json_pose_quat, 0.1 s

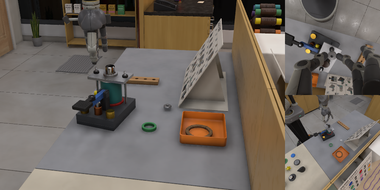R 474 295 218, -1 2 -100, -15 99 2, 24, tips 0 -26 175, 30 95 176, 0 21 177, -30 94 176. Base. Camera 812 -893 625, -12 90 -42, 99 13 -2
{"arm": {"position": [0.474, 0.295, 0.218], "rotation": [0.003, 0.076, -0.997, -0.009], "gripper": 0.024, "thumb": [0.000, -0.026, 0.175], "index": [0.030, 0.095, 0.176], "middle": [0.000, 0.021, 0.177], "ring": [-0.030, 0.094, 0.176]}, "base": [0.000, 0.000, 0.000]}

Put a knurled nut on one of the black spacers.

{"arm": {"position": [0.474, 0.295, 0.198], "gripper": 0.010, "thumb": [0.000, -0.016, 0.172], "index": [0.030, 0.094, 0.176], "middle": [0.000, 0.004, 0.171], "ring": [-0.030, 0.094, 0.177]}}
